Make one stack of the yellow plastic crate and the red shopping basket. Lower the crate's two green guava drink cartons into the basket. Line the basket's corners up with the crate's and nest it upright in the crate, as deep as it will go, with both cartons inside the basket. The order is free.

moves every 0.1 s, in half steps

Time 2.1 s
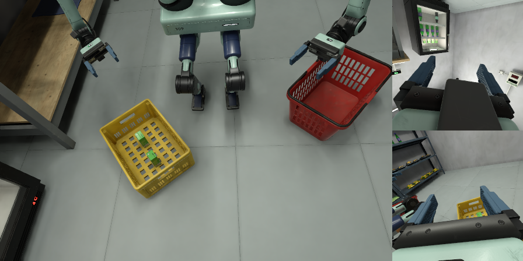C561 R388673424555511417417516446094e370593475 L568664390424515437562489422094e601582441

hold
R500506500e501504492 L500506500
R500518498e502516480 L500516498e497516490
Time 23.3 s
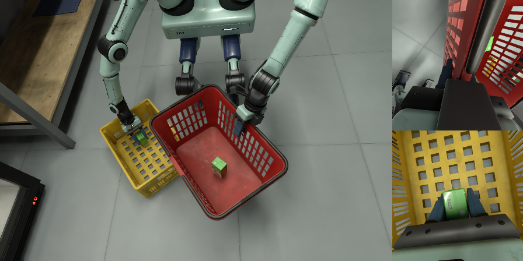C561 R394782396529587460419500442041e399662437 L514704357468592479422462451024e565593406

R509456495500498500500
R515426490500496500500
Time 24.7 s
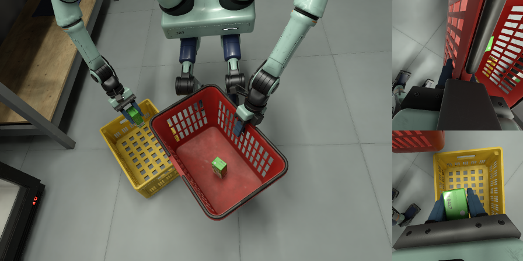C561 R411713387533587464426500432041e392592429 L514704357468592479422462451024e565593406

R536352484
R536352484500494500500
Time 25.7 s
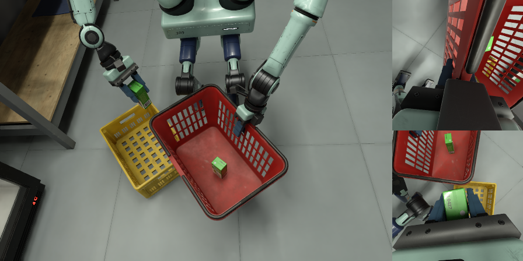C561 R436663376539587469437500422041e416554441 L514704357468592479422462451024e565593406

R634484437500480500500
R636500435498480500500
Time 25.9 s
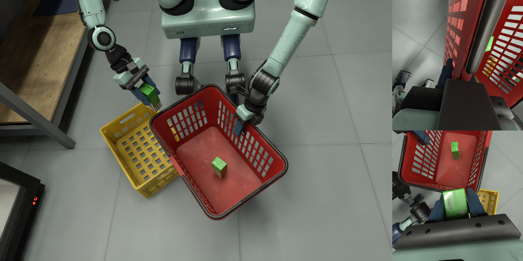C561 R446662370540587472442500419041e419555438 L514704357468592479422462451024e565593406

R636510435498482500500
R634522435498484500500
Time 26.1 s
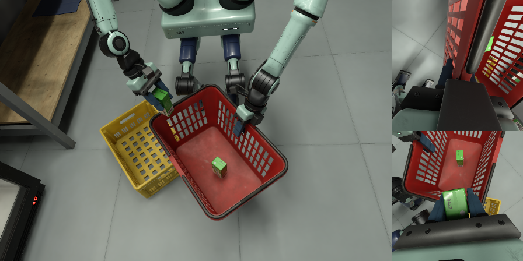C561 R457663365542587473446500416041e423557433 L514704357468592479422462451024e565593406

R632530437500486500500
R626538440500490500500
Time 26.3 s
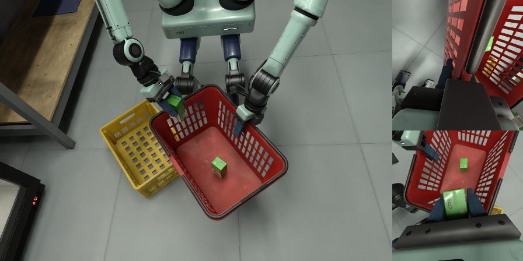C561 R468666360543587475450500414041e429560427 L514704357468592479422462451024e565593406

R615540445500492500500
R600540453498494500500
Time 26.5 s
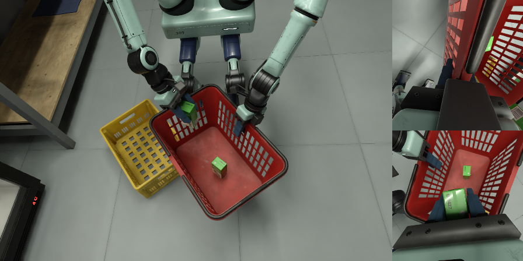C561 R477669355543587476452500412041e435564421 L514704357468592479422462451024e565593406

R585538458498494500500
R570532466
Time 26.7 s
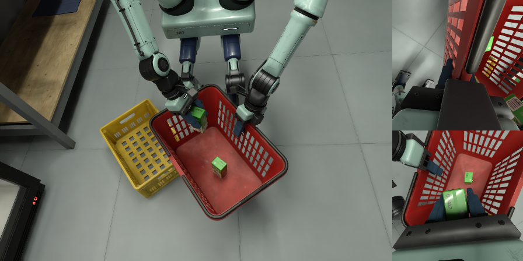C561 R483672353544587476453500412041e439568417 L514704357468592479422462451024e565593406

R558526473
R538516482500498498500
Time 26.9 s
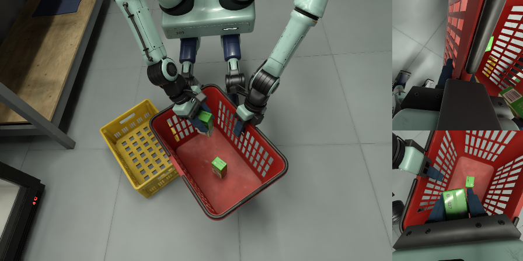C561 R489675350544587477454500411041e443571415 L514704357468592479422462451024e565593406

hold
hold
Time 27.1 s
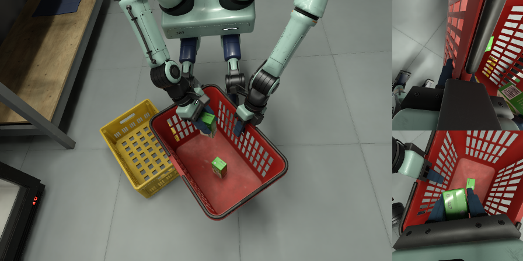C561 R490675349544587477454500411041e445573414 L514704357468592479422462451024e565593406

hold
hold
hold
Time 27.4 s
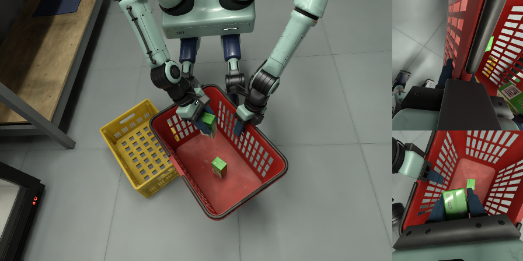C561 R490675349545587477454500411041e445573413 L514704357468592479422462451024e565593406

R498522502
R498548500
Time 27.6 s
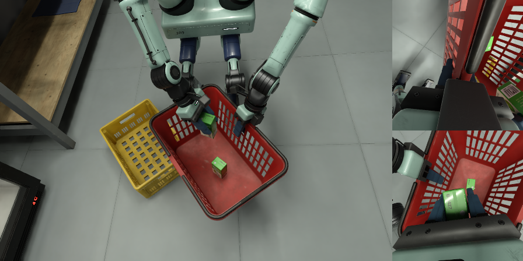C561 R490677349545587477454500411041e445573413 L514704357468592479422462451024e565593406

R498580500
R500598500
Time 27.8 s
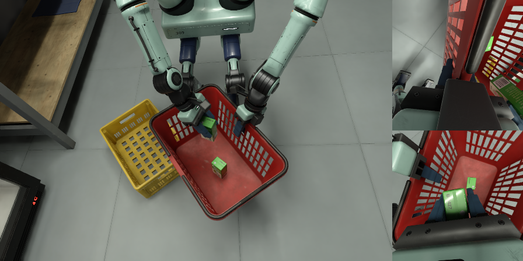C561 R490682349545587477454500411041e444577411 L514704357468592479422462451024e565593406

R500618502
R500630502
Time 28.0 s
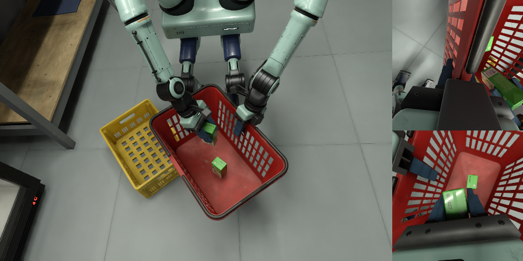C561 R490691349545587477454500411041e444584408 L514704357468592479422462451024e565593406

R500636502
R500632502498502500500
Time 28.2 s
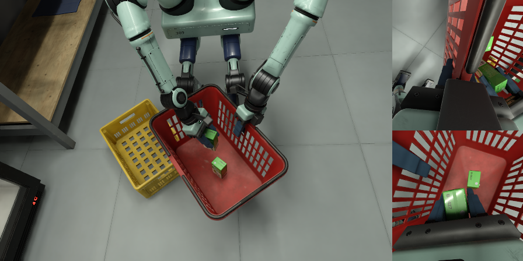C561 R490705349545587477454500411041e443593405 L514704357468592479422462451024e565593406

R500622502
R500608502
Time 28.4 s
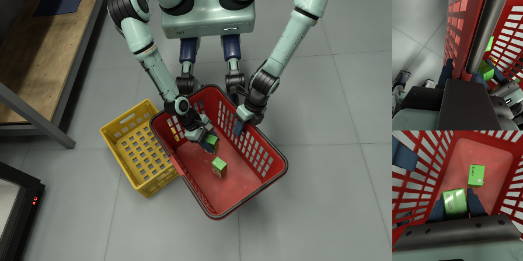C561 R490715349545586477454500411041e442602402 L514704357468592479422462451024e565593406

R500592502
R498576502
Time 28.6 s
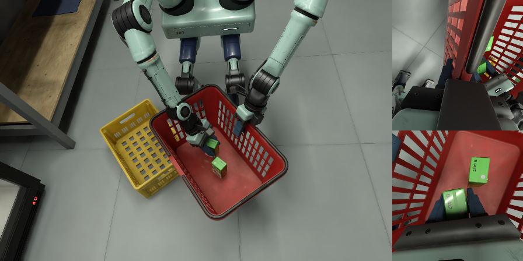C561 R490722349545586477454500411041e442609401 L514704357468592479422462451024e565593406

R500558500
R498544500500500502521
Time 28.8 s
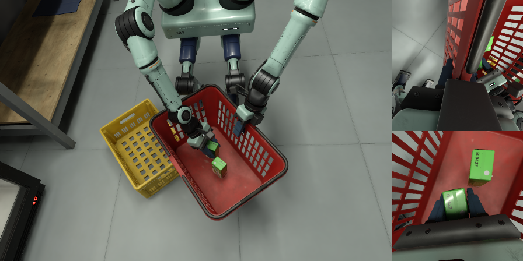C561 R490727349544586476454500411041e442614401 L514704357468592479422462451024e565593406

R500526500
hold
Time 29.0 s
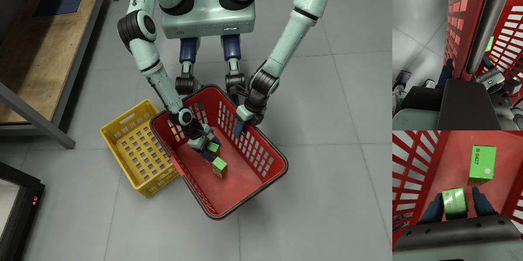C561 R490729349544587476454500411062e443617401 L515704357469593480422463450024e565593406

R500504500500500500500
hold
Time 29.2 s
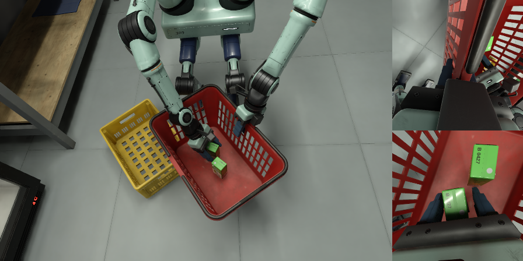C561 R490729349544587476454499411062e443617401 L514704357468593479422462451024e565593406

hold
hold
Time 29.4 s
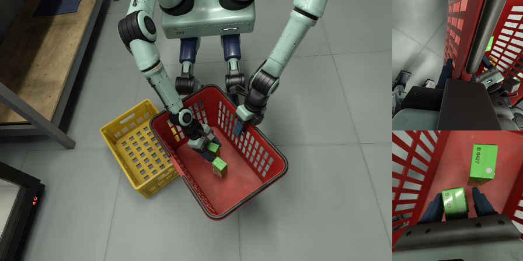C561 R490729349544587476454500411062e443617401 L515704357468593480422462450024e565593406

R498476502
R496450504
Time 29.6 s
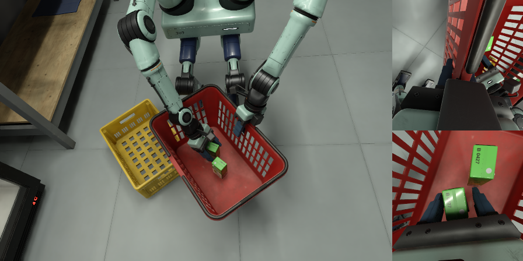C561 R490728349544587477454500411062e443617401 L514704357468593480422462451024e565593406

R490416503
R485396504
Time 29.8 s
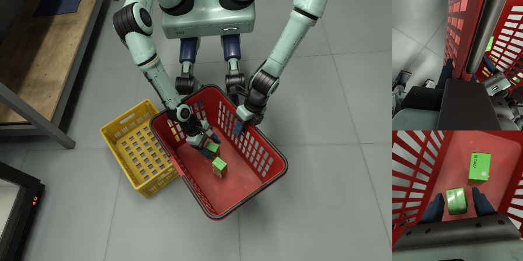C561 R489721349544587476454499411062e442611401 L514704357468593480422462450024e565593406

R479376506
R473364509 L494494499
